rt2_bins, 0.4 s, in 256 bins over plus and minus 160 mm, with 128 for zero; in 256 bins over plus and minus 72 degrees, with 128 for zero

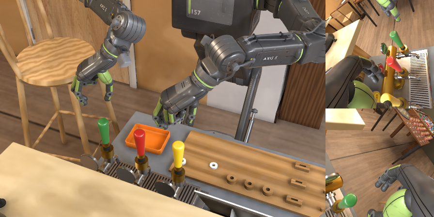R 603 -138 311, 0 0 -100, 52 -85 0, 44, tips 15 17 124, 23 76 125, 6 76 125, -10 40 66, -21 39 60. L 605 97 314, -1 -1 -100, -53 85 0, 44, tips 15 -17 124, 23 -76 125, 6 -76 125, -10 -40 66, -21 -39 60. Base. Camera 1284 384 985, -69 -33 -65, -42 91 -2

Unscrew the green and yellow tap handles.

0 145 152 117 128 128 117 138 128 128 128 128 128 128 128 128 128 128 128 128 128 128 128 143 141 112 128 128 118 138 128 128 128 128 128 128 128 128 128 128 128 128 128 128 128 128 128 128
